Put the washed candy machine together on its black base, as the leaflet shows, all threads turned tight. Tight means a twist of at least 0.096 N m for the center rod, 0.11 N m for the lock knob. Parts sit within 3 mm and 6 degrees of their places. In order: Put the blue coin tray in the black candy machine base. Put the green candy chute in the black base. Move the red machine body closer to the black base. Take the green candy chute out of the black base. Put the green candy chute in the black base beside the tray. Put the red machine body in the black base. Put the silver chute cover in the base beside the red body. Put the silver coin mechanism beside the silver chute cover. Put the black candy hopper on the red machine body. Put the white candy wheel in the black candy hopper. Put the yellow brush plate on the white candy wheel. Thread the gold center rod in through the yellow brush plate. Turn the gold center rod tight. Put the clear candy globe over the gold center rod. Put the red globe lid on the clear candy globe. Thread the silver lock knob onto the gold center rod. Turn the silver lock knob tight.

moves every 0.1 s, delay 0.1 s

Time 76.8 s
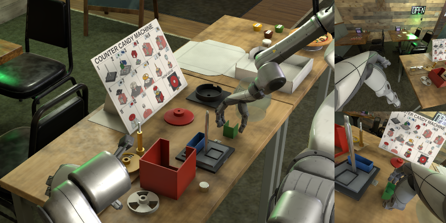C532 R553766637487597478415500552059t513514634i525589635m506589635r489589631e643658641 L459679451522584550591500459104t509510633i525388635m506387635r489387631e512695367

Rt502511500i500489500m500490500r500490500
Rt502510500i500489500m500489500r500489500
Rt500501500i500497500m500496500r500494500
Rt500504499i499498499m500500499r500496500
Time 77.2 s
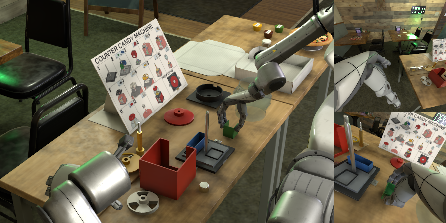C532 R553766637487597478415500552037t514524634i525577635m506578635r489578631e643658641 L459679451522584550591500459104t509510633i525388635m506387635r489387631e512695367

Rt501514497i499495499m500499499r500499500
Rt502522494i499490497m500496498r500498500
Rt501520495i499490498r500497499
Rt501520495i499487497m500493498
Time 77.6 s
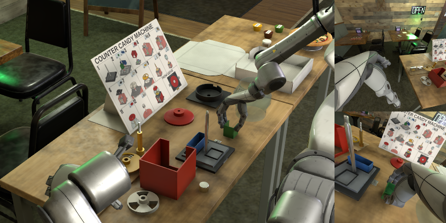C532 R553766637487597478415500552035t515526633i525577635m506578635r488578632e643658641 L459679451522584550591500459104t509510633i525388635m506387635r489387631e512695367

R501497500t501520495r500496499
R501494500t501520495
R501488499t501520495m500494499
R501481499t501521495
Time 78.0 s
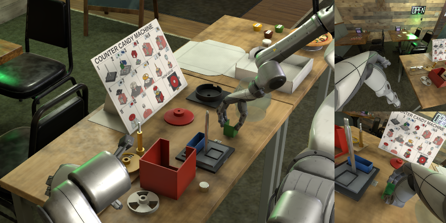C532 R553765638487597478415500552035t515526633i525577635m506577634r488577631e644658641 L459679451522584550591500459104t509510633i525388635m506387635r489387631e512695367

R500474499t501521495
R500470499t501521495
R501475499t501521495e514495495
R501484499t501521495
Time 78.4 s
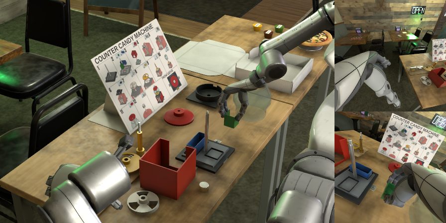C532 R552753638487597478415500552035t515526634i525577635m506577635r488577631e648652639 L459679451522584550591500459104t509510633i525388635m506387635r489387631e512695367

R501492499t501521495
Rt501521495
Rt501521494
Rt501521494
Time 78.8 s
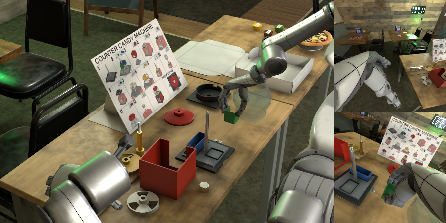C532 R553751637487597478415500552035t515526634i525577635m506577635r488577631e651652638 L459679451522584550591500459104t509510633i525388635m506387635r489387631e512695367

R501499500t501521494
R500494500t501521494
R499488500500502500500t501521494
R497477500500503500500t501521494
R494467500500505500500t500521494
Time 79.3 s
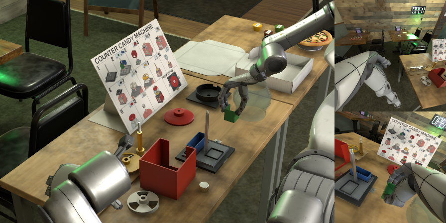C532 R552748638487597478415501553035t515526634i525577635m506577635r488577631e652651637 L459679451522584550591500459104t509510633i525388635m506387635r489387631e512695367

R490460501500508500500t500521494
R485456501500511500500t500521495i499488498
R480457501500515500500t500521495
R477460500500519500500t500521494
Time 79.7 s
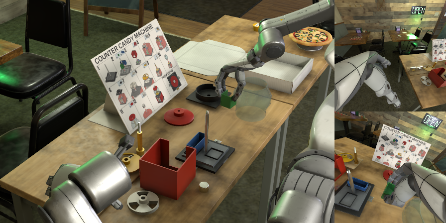C532 R547730638484597480424501565035t515526634i525577635m506577635r488577631e654647636 L459679451522584550591500459104t509510633i525388635m506387635r489387631e512695367

R475464499500522500500t500521494e471484503
R474468496500525499500t500521494e460480503
R476474492501527499500t500521494
R479480489501527500500t500521494
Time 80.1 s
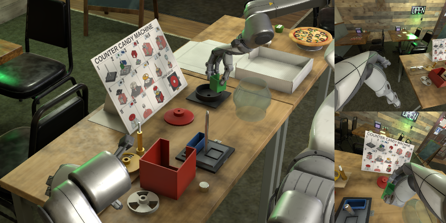C532 R537717638479596485446501584035t515526634i525577635m506577635r488577631e644642636 L459679451522584550591500459104t509510633i525388635m506387635r489387631e512695367

R484485484501528500500t500521494
R489491479500528499500t500521494
R494495474500528499500t500521494
R499498471500528499500t500521494e448486491
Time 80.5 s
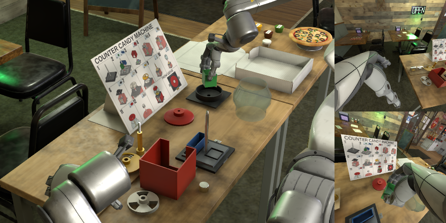C532 R530710632474596495484501599035t515526634i525577635m506577635r488577631e625635636 L459679451522584550591500459104t509510633i525388635m506387635r489387631e512695367

R504499467501527499500t500521494e449486488
R508500464500527499500t500521494
R511503464500525499500t500521494
R512508467499522498500t500521494
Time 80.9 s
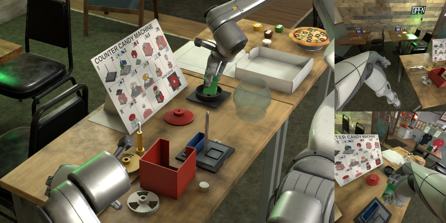C532 R531710617474596507529501596035t515526634i525577635m506577635r488577631e601629630 L459679451522584550591500459104t509510633i525388635m506387635r489387631e512695367

R510518473499518499500t500521494
R507528481499513499500t500521494
R505540489499507499500t500521494
R503548496t500521494e474524500
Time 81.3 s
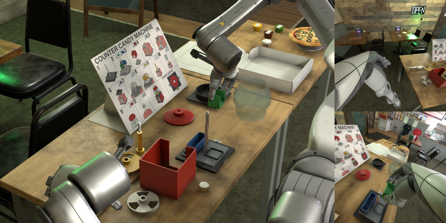C532 R535719607478597512551501586035t515526634i525577635m506577635r488577631e588635628 L459679451522584550591500459104t509510633i525388635m506387635r489387631e512695367

R502551499t500521494
R502550500500500500500t499521494
R502548500t499521494
R502544500t499521494
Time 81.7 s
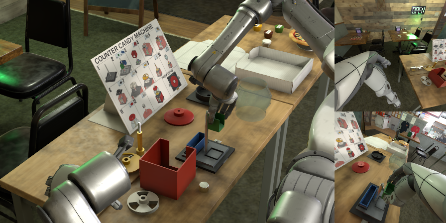C532 R535738606478597512552501585035t515526634i525577635m506577635r488577631e580644629 L459679451522584550591500459104t509510633i525388635m506387635r489387631e512695367

R502537500t499521494
R502528499t499521494
R502518500t499521494
R501511500t499521494
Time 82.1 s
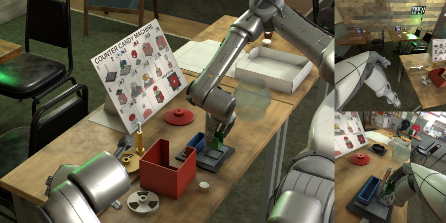C532 R535755606478597512552501585035t515526634i525577635m506577635r488577631e574655629 L459679451522584550591500459104t509510633i525388635m506387635r489387631e512695367

R502505500t499520494
Rt499520494
Rt499521494
Rt499521494
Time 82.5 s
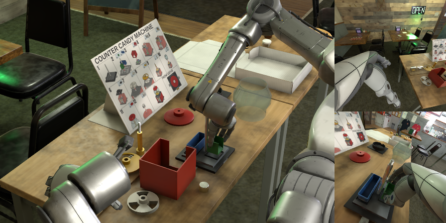C532 R535758606478597512552501585035t515526634i525577635m506577635r488577631e573658629 L459679451522584550591500459104t509510633i525388635m506387635r489387631e512695367

Rt499521494
Rt499521494
R501499501t499521494
Rt499521494
Rt499521494
Rt499521494
Rt499520494
Rt499520494
R501500500t499520494i499489497
R500500500501500500500t499521494
R500501500t499521494
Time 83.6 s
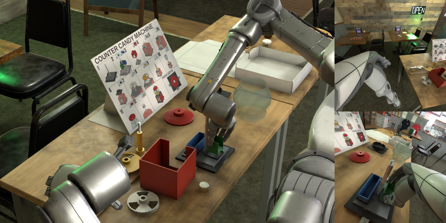C532 R535758606478597512552501585035t515526633i525576635m506577635r488577631e574658629 L459679451522584550591500459104t509510633i525388635m506387635r489387631e512695367

R500502500501500500500t499521494
R501503500t499520495
R501504500t498520495r501497499
R501506500t498521495
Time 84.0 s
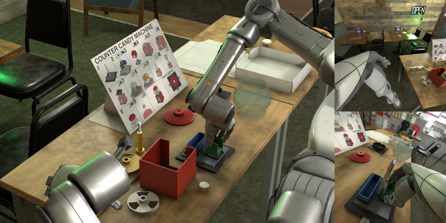C532 R535760606478597514552500585035t515526634i525576635m506577635r489577631e572659628 L459679451522584550591500459104t509510633i525388635m506387635r489387631e512695367

R501507500t498521495
R501506500t498521494
R501504500t498521494
R501502500t498521494
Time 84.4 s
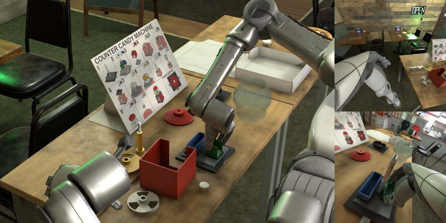C532 R534762606478597514552500585035t514526634i525576635m507577635r489577631e571661628 L459679451522584550591500459104t509510633i525388635m506387635r489387631e512695367

Rt498521495
Rt498520495
Rt498520495
Rt498520495
Rt499510498i500494499m500497499r500499500
Rt500501500i500500501m500499500r500500501
R501499500t500499500i500501500m500501500r500501500
hold
R501499500t500499500i500501500m500501500r500501499
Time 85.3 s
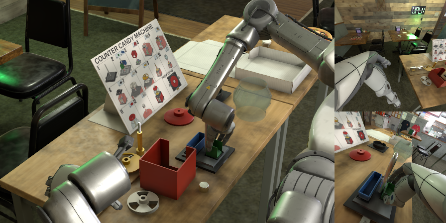C532 R534762606478597514552500585038t514524634i525578635m507578635r489578631e571661628 L459679451522584550591500459104t509510633i525388635m506387635r489387631e512695367

R502498501i500501500m500501500r500502500
R502497501t499495500i500505500m500505500r500505500
Rt499492500i500508500m500508500r500508500
R501495500
R501490500e499491497
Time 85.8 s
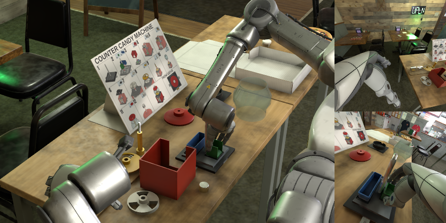C532 R535762606478597514552500585047t513519634i525583635m507583635r489583631e572661628 L459679451522584550591500459104t509510633i525388635m506387635r489387631e512695367

R501481500i499501500
R501470500
R502460500
R501452500
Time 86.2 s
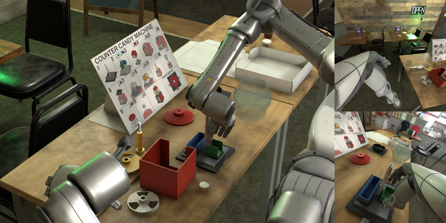C532 R535754606478597514552500585055t513515634i525587636m507587635r489587631e574654628 L459679451522584550591500459104t509510633i525388635m506387635r489387631e512695367

R501449500
R500449500501499500500
R498454497501496499500
R494463492501490498500
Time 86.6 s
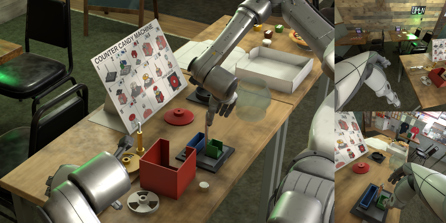C532 R534732606478597514551499586055t513515634i525587636m507587635r489587631e582641628 L459679451522584550591500459104t509510633i525388635m506387635r489387631e512695367

R489475486503483496500e495481488
R484486480504476494500e484485483
R480495474505470493500
R479498471506466494500
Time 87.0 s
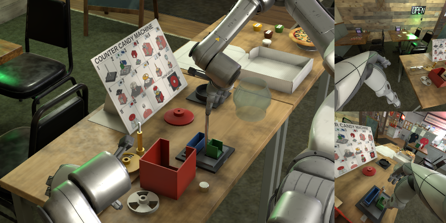C532 R530721600481597512529494595055t513515634i525587636m507587635r489587631e581632623 L459679451522584550591500459104t509510633i525388635m506387635r489387631e512695367

R480500470507465495500
R482502470508465496500
R484506470509465497500
R485509469509465499500e481496482
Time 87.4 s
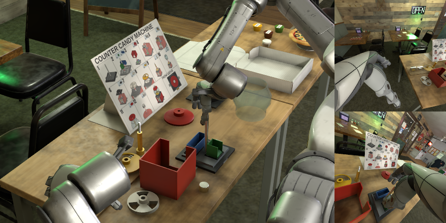C532 R521721587483598514478483596055t513515634i525587636m507587635r489587631e572629616 L459679451522584550591500459104t509510633i525388635m506387635r489387631e512695367

R486514469509465500500
R488520470509466500500
R491525473507470501500
R494529479505475502500
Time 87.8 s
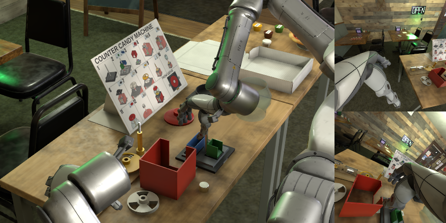C532 R514727574477596518433471569055t513515634i525587636m507587635r489587631e564629608 L459679451522584550591500459104t509510633i525388635m506387635r489387631e512695367

R497527485504482502500
R499520491502490502500
R500512495500495501500
R501505499500498501500
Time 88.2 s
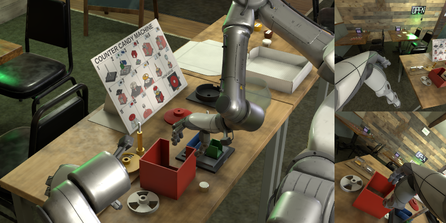C532 R511738567470594517418466546055t513515634i525587636m507587635r489587631e556637606 L459679451522584550591500459104t509510633i525388635m506387635r489387631e512695367

hold
R502500500
hold
hold
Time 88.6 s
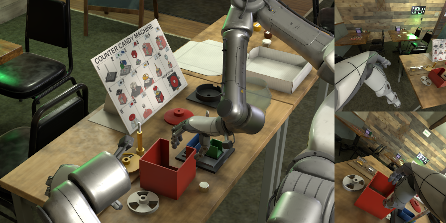C532 R511739567470594516417465545055t513515634i525587636m507587635r489587631e556638606 L459679451522584550591500459104t509510633i525388635m506387635r489387631e512695367

R501503501t501504500i500496500m500497500r499497500
R501507501t501505500i500495500m500493500r499495500
R501514501t501505500i500495500m500495500
R501520500500500499500t501504500i500495500m500495500r500495500
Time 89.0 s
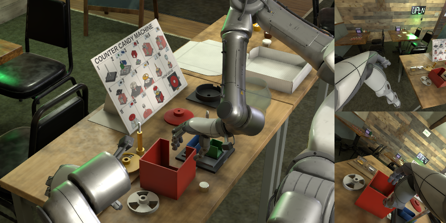C532 R511741567470594516417465545050t513518634i524584636m507584635r488584631e555640606 L459679451522584550591500459104t509510633i525388635m506387635r489387631e512695367

R502523500t501504500i500495500m500495500r500495500
R502522501m500496500
R501519501t500499500i500499500m499500500
R501515500t500505499i500496499m500499499
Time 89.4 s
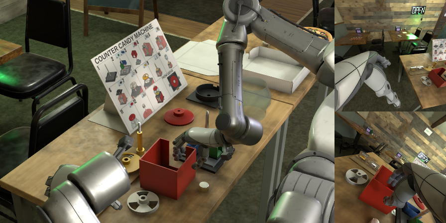C532 R511750567471594516417466545039t514523634i524578636m507577635r488578631e551648606 L459679451522584550591500459104t509510633i525388635m506387635r489387631e512695367

R502510500t500501500i500499500m500499500
R502506500i500499500m501500500
Rt500505499i500497499m500498500
Rt500500501i501500500m500501500
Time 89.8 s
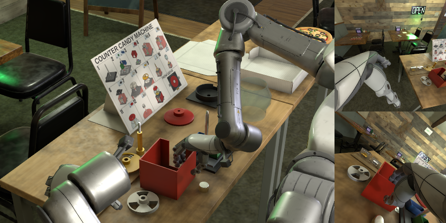C532 R511755567471594516417466545036t514524634i524576635m507577635r488578631e549653605 L459679451522584550591500459104t509510633i525388635m506387635r489387631e512695367

Ri500501500m500500501
Rt500498501
Rt500502500i500499500m500499500r500499500
Rt501506499i500496500m500495499r500496500
Rt501506500m500494500
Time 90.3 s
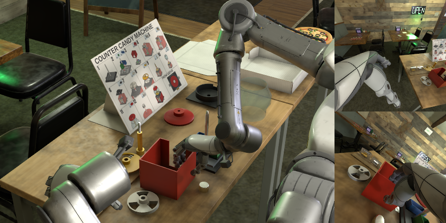C532 R511756567470594516417466545034t514526634i525575635m507576635r488577631e549653605 L459679451522584550591500459104t509510633i525388635m506387635r489387631e512695367

Rt501505500i500496500m500495500r500496500
Rt501503500i500496500m500495500r500496500
Rt501504500i500496500m500495500r500496500
Ri500496500m500495500r500496500
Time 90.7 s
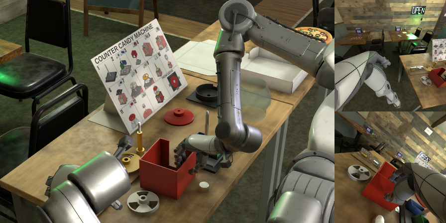C532 R511756567470594516417466545022t515532634i525570635m507570635r488572631e549653605 L459679451522584550591500459104t509510633i525388635m506387635r489387631e512695367

Rt501504500i500496500m500495500r500496500
Rt501504500i500496500m500495500r500496500
Rt501504500i500496500m500495500r500496500
Rt501504500i500496500m500495500r500496500
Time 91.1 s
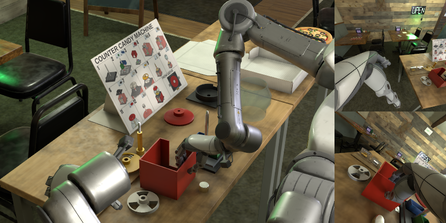C532 R511756567470594516417466545011t516537634i525565635m507563635r488567631e549653605 L459679451522584550591500459104t509510633i525388635m506387635r489387631e512695367

Rt501504500i500496500m500495500r500496500
Rt501504500i500495500m500495500r500496500
Rt500502500i500495500m500495500r500496500
Rt500499500i500495500m500499499r500496500
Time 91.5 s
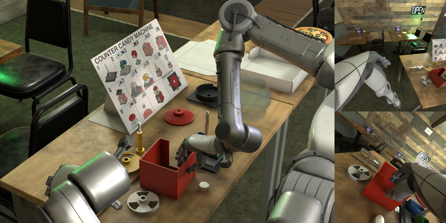C532 R511756567470594516417466545003t517540635i525560635m507558636r488562631e549653605 L459679451522584550591500459104t509510633i525388635m506387635r489387631e512695367

Rt500505498i500498499m500497498r500495500
Rt502518494i498493497m499494497r500492500
Rt503528488i497487494m499491496r500497499
Rt504531486i497485493m499490495r501494497
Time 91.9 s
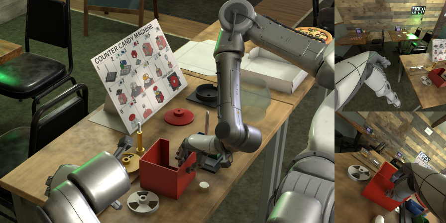C532 R511756567471594516417466545000t517541634i524557635m506557636r488558633e549653605 L459679451522584550591500459104t509510633i525388635m506387635r489387631e512695367

R501497500t503530486m499489495r501492497
R501494500t503529487r500494497e500493498
R501487500t503529487
R502480500t503529487m500490495r500494497
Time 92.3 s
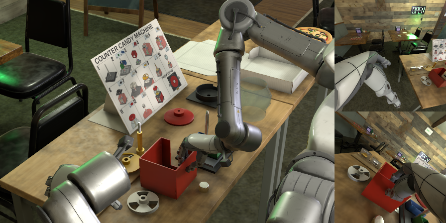C532 R511754567471594516417467544000t517542634i525557635m505556636r489557632e549652605 L459679451522584550591500459104t509510633i525388635m506387635r489387631e512695367

R502471500t503529487i497484493r500496498
R501468500t503529486
R501473500t503529486
R502482500t503529487m500491495
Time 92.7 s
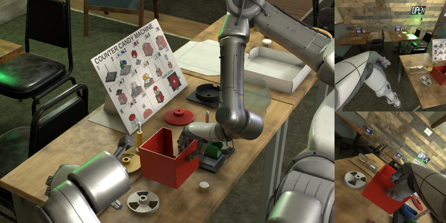C532 R511743567471594516417467545000t517542634i525558635m505556636r488557631e553642605 L459679451522584550591500459104t509510633i525388635m506387635r489387631e512695367

R501490500t502529487
Rt502529487i496484492
Rt502529487
Rt502529487
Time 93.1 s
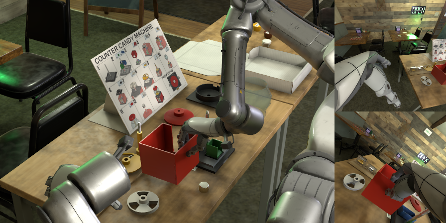C532 R511740567471594516417467545000t517542634i523558635m506556636r488557631e555638606 L459679451522584550591500459104t509510633i525388635m506387635r489387631e512695367

R502497500t502528487i499483492
R502492501501501502500t502528487i500482492
R501485502t501528487
R501475503501503501500t501528487
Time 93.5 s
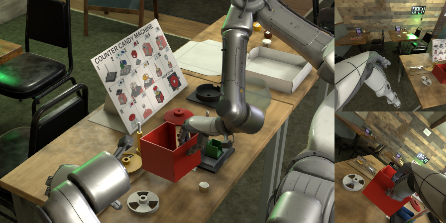C532 R511739567470594516418466545000t517543634i522559635m506556636r488555631e556638606 L459679451522584550591500459104t509510633i525388635m506387635r489387631e512695367

R501466503500506501500t501528487
R501457506500510502500t501528487e517468494
R501453509501514502500t501528487
R500455511501519501500t501528487
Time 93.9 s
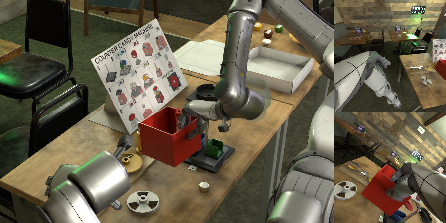C532 R511721570472594521425465557000t517543634i524559635m506556636r488557631e564623604 L459679451522584550591500459104t509510633i525388635m506387635r489387631e512695367

R500460514501523501500t500528487
R500466516502525501500t500528487
R501471517502527501500t500528487
R503478517502528501500t500528487
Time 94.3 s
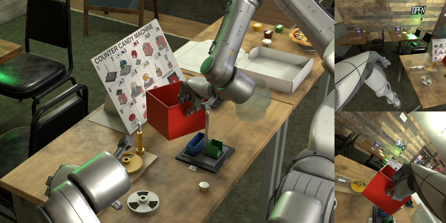C532 R511708576479593529446464576000t517543634i524559635m506556636r488557631e567617602 L459679451522584550591500459104t509510633i525388635m506387635r489387631e512695367

R504484517502528501500t500528487e491497486
R506490518502528501500t500527487e490490477
R507493518503528501500t500528487e490486471
R508495518503528501500t500528487e489491474
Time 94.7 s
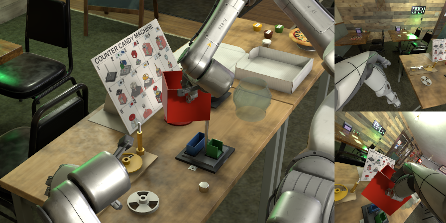C532 R513703584492593536482463591000t517543634i524559635m506556636r488557631e565614596 L459679451522584550591500459104t509510633i525388635m506387635r489387631e512695367

R509498518503528500500t499527488e488497479
R510501519502527500500t499527488i498483493e488504488
R510505518502526500500t499527487e487512498
R510511516502523500500t499528487e485519503
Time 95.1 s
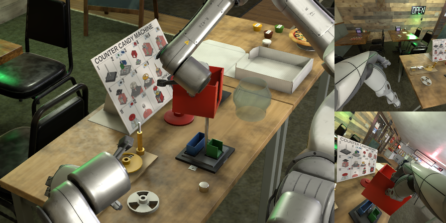C532 R517703591507592538520461590000t517542634i525558635m506556636r488557631e562612589 L459679451522584550591500459104t509510633i525388635m506387635r489387631e512695367

R509517513502519499500t499528487i496485493e484522504
R507525509502513499500t499529487e483524503
R505530506502507499500t499529487e482525502
R503533502501503500500t499528487e482525501
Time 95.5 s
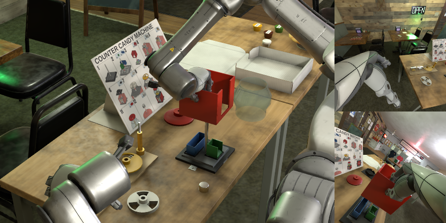C532 R520712596517591537541460582000t517542634i526557635m506556636r488557631e556621591 L459679451522584550591500459104t509510633i525388635m506387635r489387631e512695367

R502535500t499528487r501495498e482526499
R502535500t499528487e483527499
R501535500t499528487e484527498
R501535500t499528487e485528498
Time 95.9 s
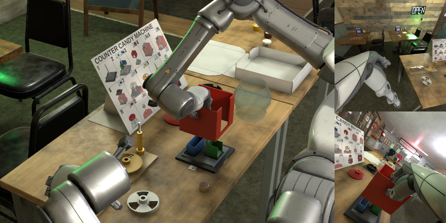C532 R520728597518591537542459581000t517542634i526557635m506556636r489557631e549631592 L459679451522584550591500459104t509510633i525388635m506387635r489387631e512695367

R502535500t499528487e485529497
R502530500t499528487e487526497
R501525500t499528487e489523497
R501518499t499528487e492517497
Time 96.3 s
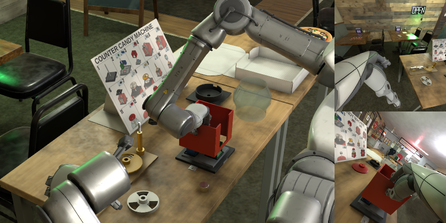C532 R520743597518591536542459581000t517542634i526557635m506556636r489557631e544643592 L459679451522584550591500459104t509510633i525388635m506387635r489387631e512695367

R502510500t499528487e495511497
R502504500t499528487e497506498
Rt499528487e498503498
Rt499528487
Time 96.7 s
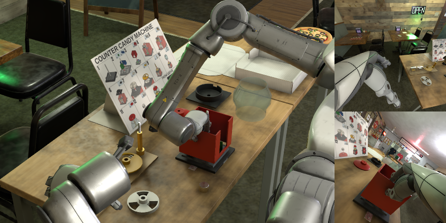C532 R520748597518591536542460581000t517542634i526557635m506556636r489557631e542647591 L459679451522584550591500459104t509510633i525388635m506387635r489387631e512695367

R501497500501500499500t499528487
Rt499528488i496485493
Rt499528488r500494497
Rt499528488
